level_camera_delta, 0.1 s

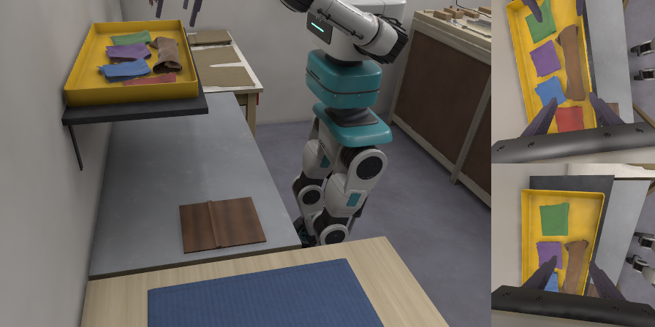R -228 258 1276, -27 95 -15, 94 29 20, 79. L -184 258 1077, -30 95 3, 94 29 20, 79. Base. Camera 756, 1 56 83, 100 -1 0

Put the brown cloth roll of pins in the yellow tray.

R523500520501501501511 L529500490499500501511 B500500500
